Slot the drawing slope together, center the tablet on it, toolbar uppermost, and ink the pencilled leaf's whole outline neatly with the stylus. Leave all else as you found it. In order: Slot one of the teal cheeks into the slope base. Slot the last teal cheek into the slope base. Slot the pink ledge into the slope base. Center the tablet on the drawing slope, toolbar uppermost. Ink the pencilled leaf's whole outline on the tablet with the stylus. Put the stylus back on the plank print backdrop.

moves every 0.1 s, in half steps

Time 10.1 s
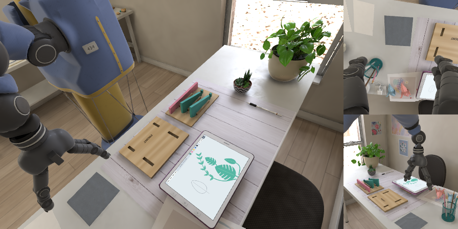C546 R420611306500600500558500581152t500408677i515590678m485590678e319486327

R499496503
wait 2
R499498503
R497498502
R493496500
R493496500501502497500
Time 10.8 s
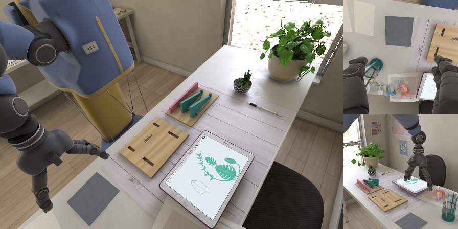C546 R420611306501600500559500581152t500408677i515590678m485590678e318486327

R493496500
R490498499
R489496497499502498500
R487496498501502497500
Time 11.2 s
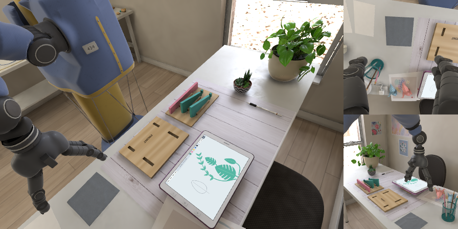C546 R418611305502600500560498580152t500408677i515590678m485590678e315488327

R486496496501502497500e479510500
R486498496501502497500e481508499
R486498496501504497500e478512499
R484498496502504496500e473516497
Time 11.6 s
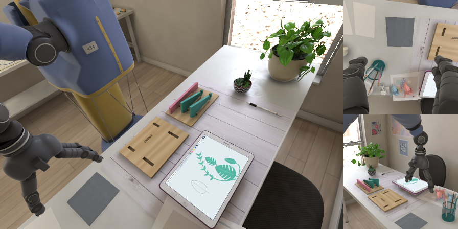C546 R415611303505600501561496579152t500408677i515590678m485590678e310489327

R482500497502502496500e471518498
R482498497502502496500e471518498
R482500497502502496500e470520496
R481500495501504495500e468522497
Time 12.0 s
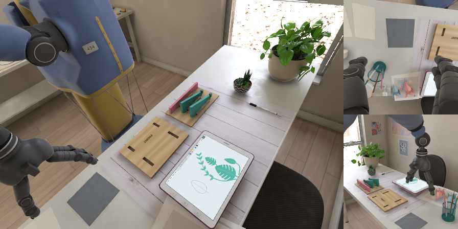C546 R411612302508600504562492578152t500408677i515590678m485590678e304493327

R481502495501504495500
R480502498501502495500
R480504498502502496500
R481504499504504495500e468526497
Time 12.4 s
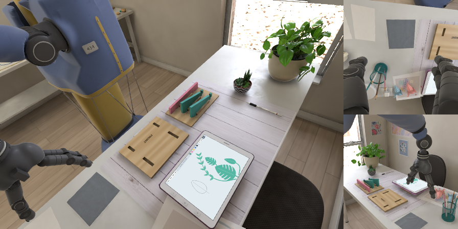C546 R407613301512599505564488576152t500408677i515590678m485590678e296498327

R483506498503504494500e465528499
R481508499503502494500
R482508501503502494500
R485510502505502493500
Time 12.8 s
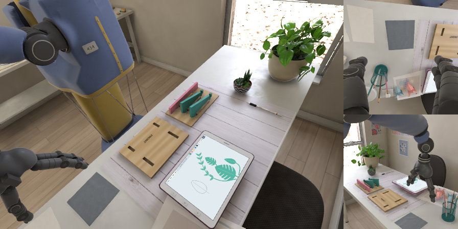C546 R403615300517598508565483574152t500408677i515590678m485590678e288504328

R485512502505502493500
R486512504505502493500
R488514507505502493500e471538498
R491516508505500493500
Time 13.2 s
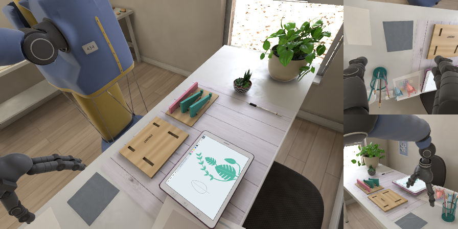C546 R401619301523597512564476573152t500408677i515590678m485590678e280512327

R493516508505500493500
R496516509507500492500
R497518511507500492500
R500520512507500492500e471556494
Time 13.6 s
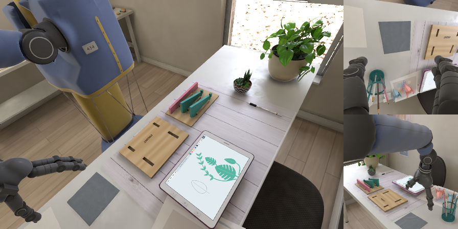C546 R400623302529594516562468572152t500408677i515590678m485590678e274521327

R504520514506498490500e473564493
R507522517506498490500e474566492
R509522520507498492500e481560490
R513522523507496492500e487560489
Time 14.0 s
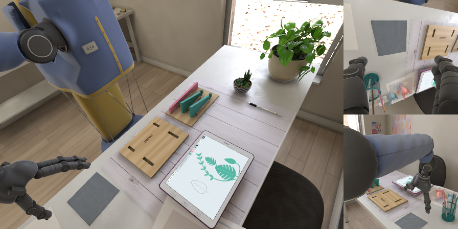C546 R402628306535591522559461571152t500408677i515590678m485590678e270533325

R517520522507496489500e488562491
R520522523507496489500e492562491
R524520525507494489500e494560490
R529520530506494490500e497564488
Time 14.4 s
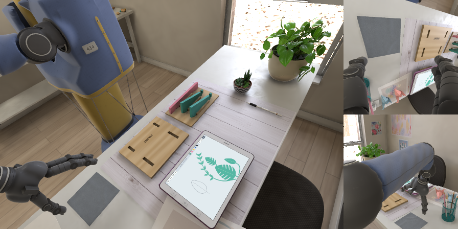C546 R406633310541587527553453571152t500408677i515590678m485590678e268546323

R531518530506494490500e502562487
R535518533507492489500e508562486
R538518534507492489500e508556486
R542516536507492489500e514556485
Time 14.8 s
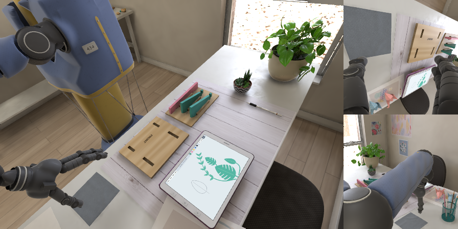C546 R414638317546582535545445571152t500408677i515590678m485590678e269560320

R543514538506490490500e519554485
R546510540506490490500
R545512543506488490500
R551506545505488488500e528546481
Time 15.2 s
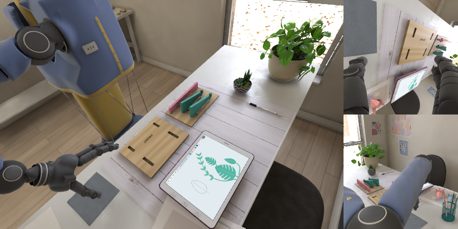C546 R424641326549576542534439571152t500408677i515590678m485590678e275573316

R552506546506488490500e535542480
R554502550505486488500e536538482
R556502553505486488500e544542477
R557498555503486489500e549540477
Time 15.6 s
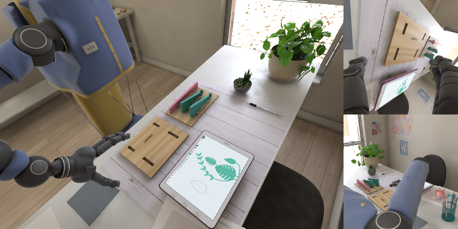C546 R436642336550571550522434572152t500408677i515590678m485590678e283583311

R557496555501486490500e550534478
R555492556501484490500e553530479
R554490559502484492500e554526481
R554490561502482492500e556524482
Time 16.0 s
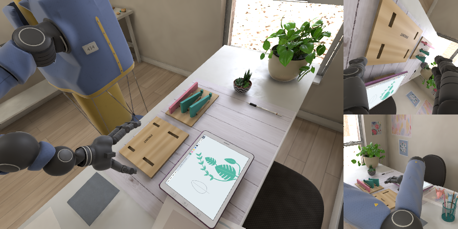C546 R448641348548567556509432573152t500408677i515590678m485590678e295590307

R554490561501482490500e561524481
R551488561499482491500e559516482
R550486563499482491500e563514482
R549482564498482492500e566508483
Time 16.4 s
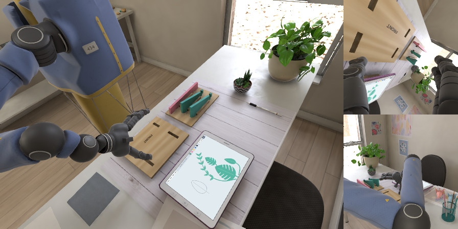C546 R459638361544564563495432573152t500408677i515590678m485590678e310594302

R547482565498482492500e569504483
R544482565498482492500e567498484
R541482564496482493500e568496486
R539482563496482493500e571490487
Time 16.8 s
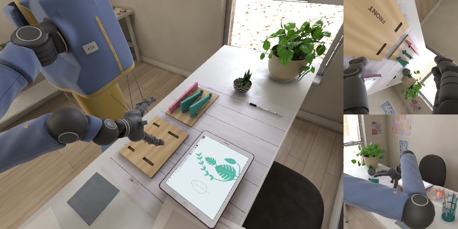C546 R467636373539564566483434574152t500408677i515590678m485590678e326594299

R537482564494480494500e572486489
R532482564494480494500e570482490
R530482564494482494500e571478491
R529482562493482495500e572474493
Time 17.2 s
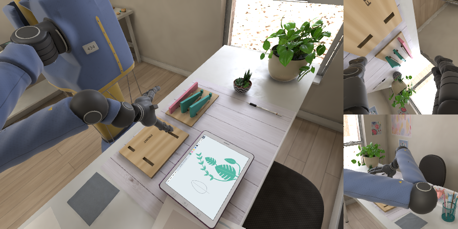C546 R475632388532566569468439573152t500408677i515590678m485590678e342590297

R525482559491482496500e569468495
R521484557491482496500e565466497
R520486555491482496500e566462499
R517488555491482496500e563460501
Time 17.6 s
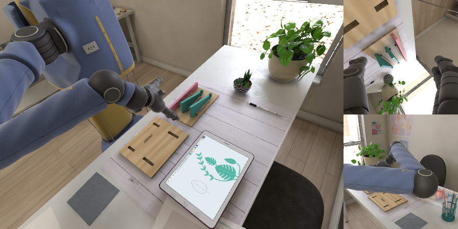C546 R479630399524569568457445572152t500408677i515590678m485590678e357582296

R514488552491482496500e563458501
R512488549489482497500e562454504
R511490547487484498500e561450506
R509494543487484498500e558454508
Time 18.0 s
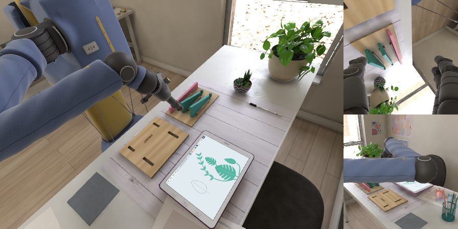C546 R482628409517574565447452570152t500408677i515590678m485590678e372572297

R507492540488484500500e555450508
R506494538488484500500e554444513
R504496535487486498500e548448516
R502496531487486498500e544448516
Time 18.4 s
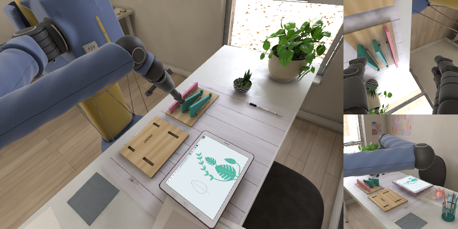C546 R483628416511580559439458567152t500408677i515590678m485590678e384561300

R500496528486486499500e546444520
R501500525486486499500e544446521
R501498522486488499500e540442521
R499500519487488501500e535442521
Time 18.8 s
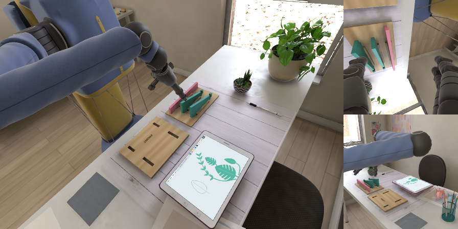C546 R483628420506585553433465565152t500408677i515590678m485590678e394549305

R498500517487488501500e535444524
R499500514486488499500e533446525
R497498511486490499500e528444525
R496500509487490501500e527446526
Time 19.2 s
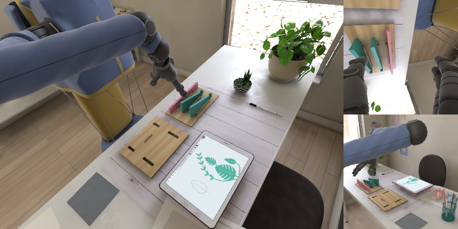C546 R482629422503589545428471562152t500408677i515590678m485590678e401536310

R497500506487490501500e528450528
R498500504487492501500e523448528
R498500501487492501500
R497500499487492501500e520454527
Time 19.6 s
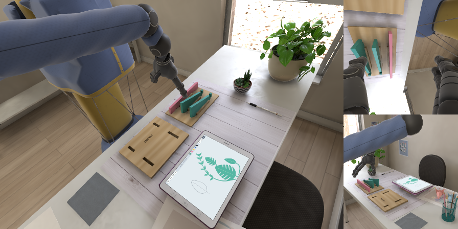C546 R482629423499593536424476560152t500408677i515590678m485590678e406525316

R497500499487494501500e517450529
R496498498487494501500e515450530
R495498496487494501500e516460528
R497498495488494500500e513460527
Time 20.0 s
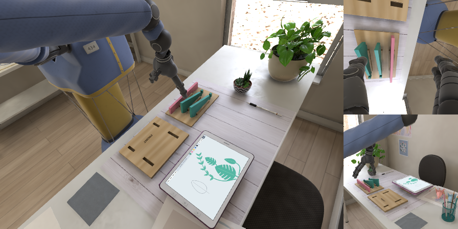C546 R481630421497597526421482558152t500408677i515590678m485590678e410515323

R497500495488494500500e511460528
R498498492488494500500
R498496492488496500500e509466525
R498496492489496502500e510464526
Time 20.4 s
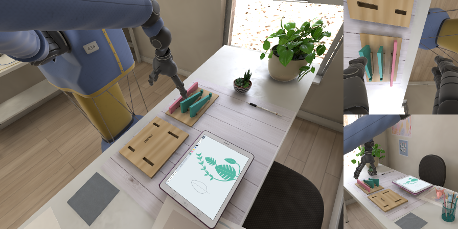C546 R481630419497598518418487556152t500408677i515590678m485590678e412507329

R499496494489496502500e509468525
R498498492491496501500e506472522
R498496492491498501500e505474520
R498496492491498501500e504476519
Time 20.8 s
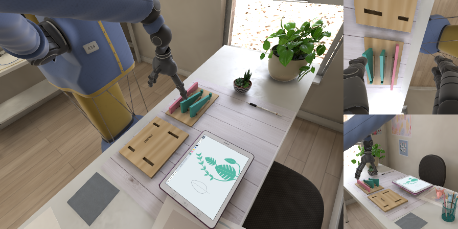C546 R480630416495599512417490555152t500408677i515590678m485590678e414500334

R499496494493498500500e504478519
R499496494493498500500
R497496495494498501500
R497496495494498501500e504486514
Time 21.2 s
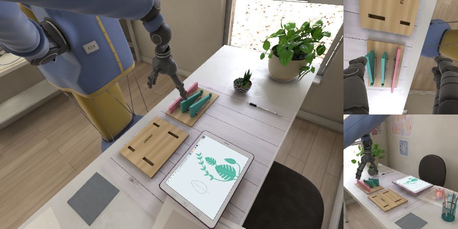C546 R480629414495600507416492554152t500408677i515590678m485590678e415496338

R500496496496498500500e502484515
R499496498496498500500e501486513
R499498498e502492508
R499498498496500500500
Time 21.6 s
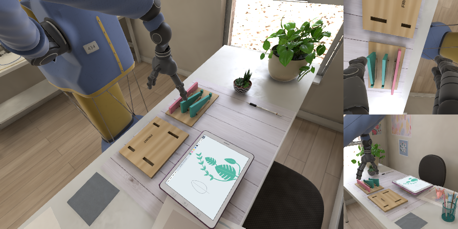C546 R480629413495600505416493554152t500408677i515590678m485590678e415492341

R499496498
hold
hold
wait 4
R500496504
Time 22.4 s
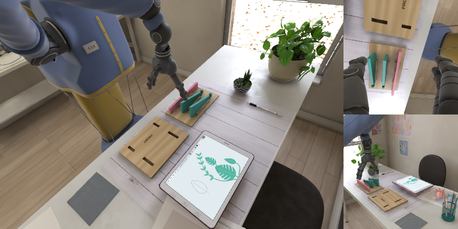C546 R480629413495600504416494554152t500408677i515590678m485590678e416491342

hold
hold
R500500504t500501500i500499500m500499500
R508508518t500509500i500491500m500491500
R517518529t500512500i500488500m500488500
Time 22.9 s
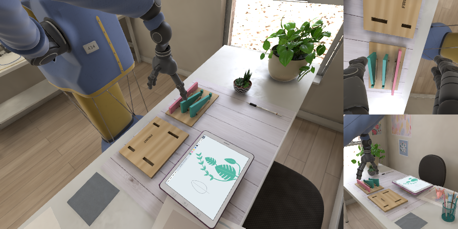C546 R480629413495600504416494554152t500409677i515589678m485589678e417492342

R515526526497498499500t500511499i500489499m500489499
R509528516t500508499i500490499m500490499
R501518509t500507500i500489500m500489500
Rt500506500i500488500m500488500
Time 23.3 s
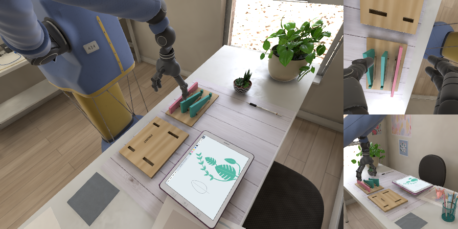C546 R483635418495600503416494553124t500425677i515571678m485571678e424495345

Rt500506500i500488500m500488500
Rt500507500i500488500m500488500
Rt500508500i500488500m500488500
R501498502t500509500i500488500m500488500 B501503499
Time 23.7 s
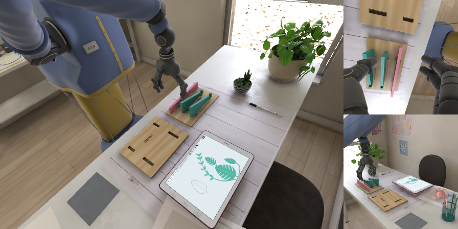C546 R483635418495600503415494553100t500433677i515556678m485556678e423495345

Rt500509500i500488500m500488500 B504513494
Rt500509500i500488500m500488500 B509528487
Rt500509500i500488500m500488500 B513541481
Rt500509500i500488500m500488500 B516550478
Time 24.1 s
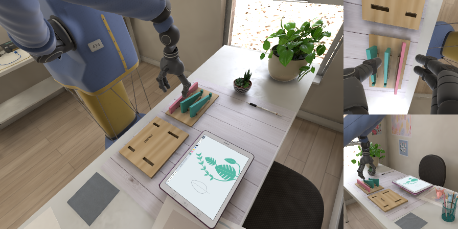C546 R489635420495600503417495556075t500444677i515542678m485542678e428495350

Rt500511500i500488500m500488500 B517553476
Rt500512500i500488500m500488500 B517552476
Rt500512500i500489500m500489500 B514544480
Rt500512500i500495500m500495500 B511533486
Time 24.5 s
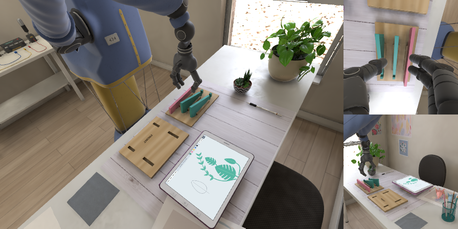C546 R502635426495600503421494561046t500458677i515528678m485528678e435495359

Rt500512500i500496500m500496500 B506518492
Rt500512500
Rt500503499i500496499m500496499
Rt500511496i500490497m500490497
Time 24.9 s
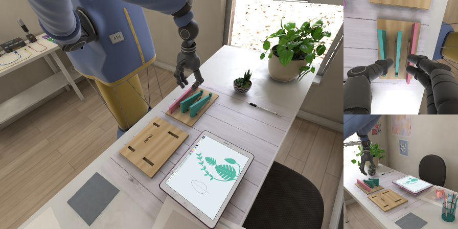C546 R505635426495600503422494562029t500471677i515524678m485524678e437495360

Rt500503499i500498499m500498499
Rt500510498i500495499m500495499
Rt500499502i500505502m500505502
Rt500502500i500500501m500500501
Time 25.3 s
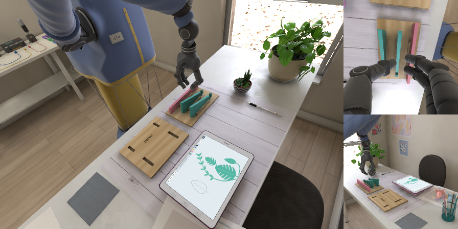C546 R505635426495600503422494562017t500479675i515519677m485519677e438495361

Rt500496502i500505501m500505501
hold
hold
R501516502t500499500i500500501m500500501
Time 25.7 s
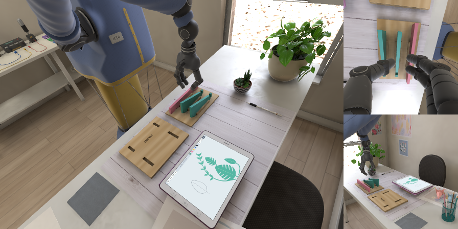C546 R505635426495600503422494562025t500475677i515523678m485523678e437495361

R503536501t500504498i500496499m500496499
R504556500t500502500i500498500m500498500
R504566500500502500500t500505499i500496499m500496499e532544491
R503562501t500499501i500501500m500501500
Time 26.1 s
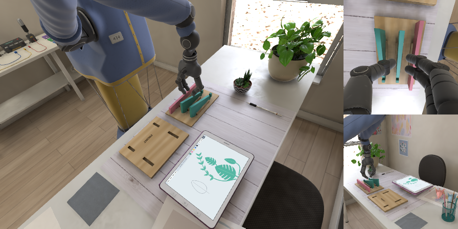C546 R506646426495600503422494563020t500478676i515521678m485521678e443502359

R502554503t500499501
R500542504
R499528503
R498514501
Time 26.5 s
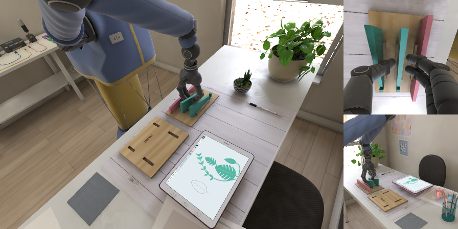C546 R506656426495600503423494563022t500477677i515522678m485522678e448509358

hold
hold
hold
Rt500505500i500496501m500496501
hold
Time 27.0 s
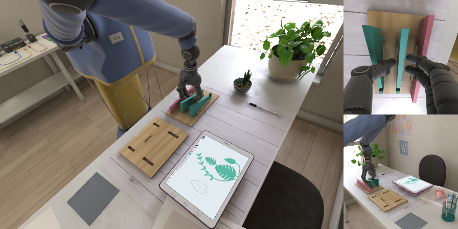C546 R506656426495600503423494563020t500478677i515521678m485521678e448510358

Rt500505500i500495500m500495500
Rt500505500i500494500m500494500
Rt500505500i500494500m500494500
Rt500502500i500494500m500494500
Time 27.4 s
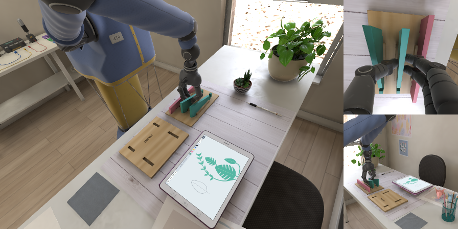C546 R506656426495600503423494563010t500484677i515516679m485516679e448510358

Rt500506498i500496498m500496498
Rt500516492i500489494m500489494
Rt500526486i500482491m500482491
Rt500527485i500480490m500480490
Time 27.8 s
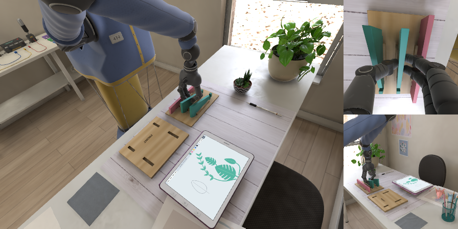C546 R506656426495600503423494563006t500485676i515514678m485514678e448510358

R501484502t500526486
R499462498i500479491
R487440485500488500500m500480491e460458498
R467426463500470500500e432442493
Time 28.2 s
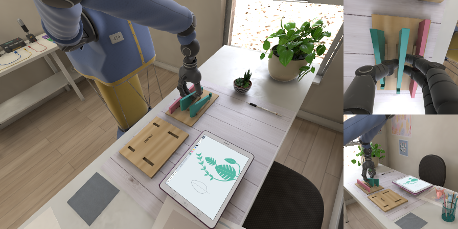C546 R505649424495600503421494561005t500486676i515514678m485514678e443505358

R449434439500452500500e412444484
R436458417501442502500e402462471
R427480406501438502500e401478464
R421492398498436501500e395486461
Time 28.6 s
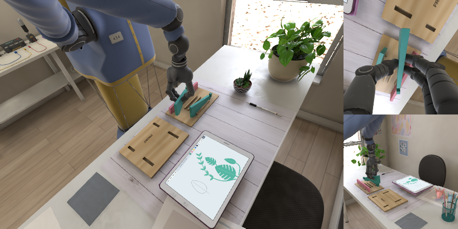C546 R494640410494600502405494531005t500486676i515514678m485514678e423495352

R416496394498436501500e390492464
R416496394498438501500e389496467
R415496392498438501500e384500470
R414496395498438501500e383504473
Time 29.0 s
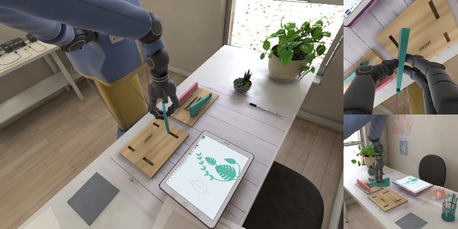C546 R476640387495600499401494485005t500486676i515514678m485514678e397494345

R418498397498436501500e386510478
R421498398498434501500e389512483
R427504406498438501500e400518486
R434508413498448501500e412522488
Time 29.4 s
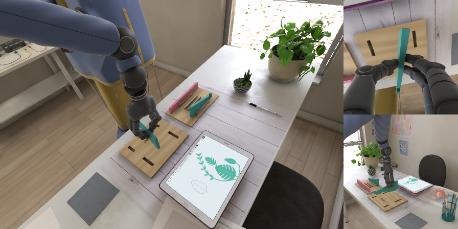C546 R459640365496600497419495442005t500486676i515514678m485514678e373496341

R447522431497460502500e430542478
R462540455497474502500e450576462
R482548476498488501500e470590455
R492542491e485580462
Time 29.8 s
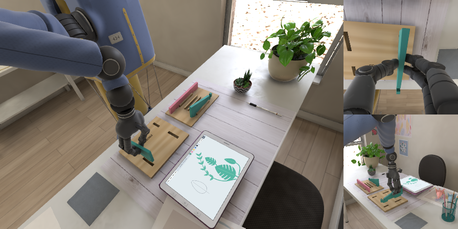C546 R449648351496600496437494423005t500486676i515514678m485514678e361509334

R497526499e493554476
Re497526490
R500498504
hold
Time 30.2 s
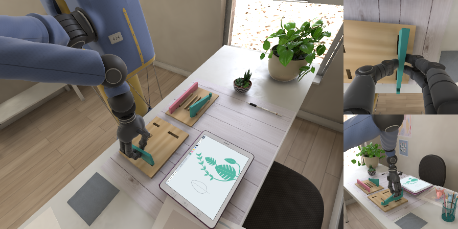C546 R448652351496600495437494423005t500486676i515514678m485514678e360516331

hold
R501500502498500501500e500512496
R504502502496500500500e502520492
R505504504e501524490
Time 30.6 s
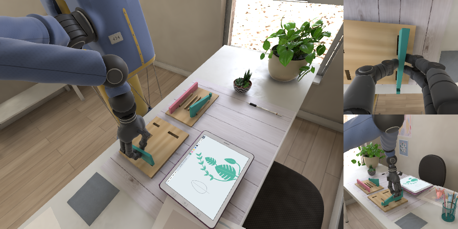C546 R449653351496600494437493423005t500486676i515514678m485514678e360517330

R507504505496500500500e505524488
R505506504e502530487
R503506505e496530489
R499506503e492530491
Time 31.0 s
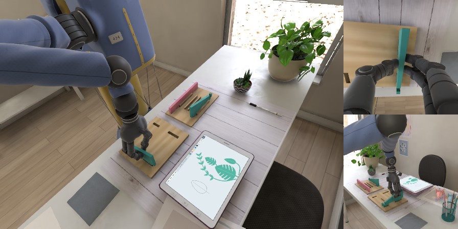C546 R450654351496600492437491423005t500486676i515514678m485514678e361522328

R499504503e492530491
R499504503e491524492
R501500502
R500500500
